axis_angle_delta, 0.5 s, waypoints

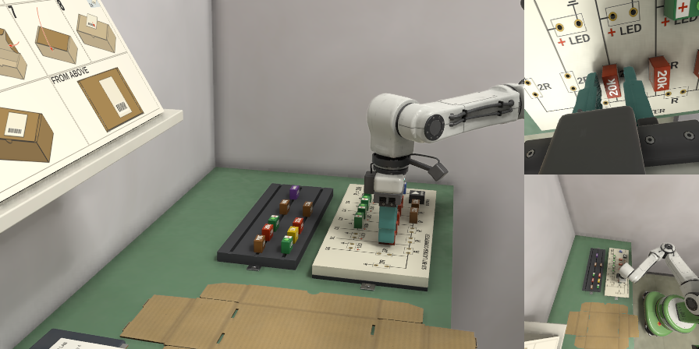R 708 -178 22, 0 0 -100, 1 -100 0, 29. Base. Camera 615 1076 530, 25 -92 -30, -97 -26 0

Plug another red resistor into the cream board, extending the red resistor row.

position: 0.5 -0.1 2.2; rotation: 0.01 0.01 1.00 2.7
base: 0.0 0.0 0.0
